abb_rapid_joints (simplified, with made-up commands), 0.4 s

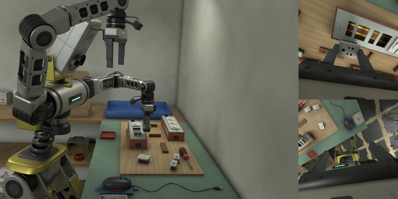R joints 162 20 -118 77 -27 110 -129, 323 -110 1291, 0 0 -100, 0 -100 0, 110. L joints 97 83 -94 122 -88 92 62, 344 349 926, 0 0 -100, -39 92 0, 53. Torso joints 365. Base. Camera 660 -1086 1390, -20 95 -22, 97 22 5
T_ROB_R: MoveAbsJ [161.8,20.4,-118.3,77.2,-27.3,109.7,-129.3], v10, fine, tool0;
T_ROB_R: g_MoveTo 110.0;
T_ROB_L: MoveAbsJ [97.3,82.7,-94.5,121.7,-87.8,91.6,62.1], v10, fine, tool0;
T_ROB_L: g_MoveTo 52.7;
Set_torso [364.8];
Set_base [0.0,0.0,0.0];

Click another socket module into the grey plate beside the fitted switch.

T_ROB_L: MoveAbsJ [95.4,94.0,-91.7,124.0,-88.3,93.4,94.8], v150, fine, tool0;
T_ROB_L: g_MoveTo 42.8;
